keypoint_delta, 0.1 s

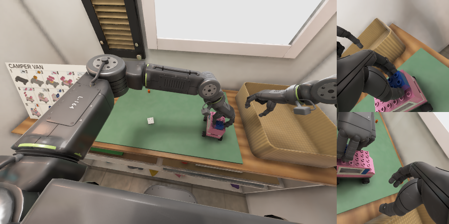R 355 356 295, 0 100 1, -53 0 85, 44, tips 12 11 105, 20 67 106, 6 67 105, -9 34 55, -18 33 50. L 218 402 257, 1 100 -3, -98 2 21, 26, tips 12 -18 105, 19 -57 105, 6 -57 105, -9 -36 47, -18 -35 42. Base. Head 8 51. Camera 539, 0 78 62, 100 0 0

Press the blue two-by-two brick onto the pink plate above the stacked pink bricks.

R500500500498500504503500496t500500500i500499500m500499500r500500500l500500500 L500504500515500497485500503t503477494i499511497m500509497r500500500l500501501 B500500500 E499500
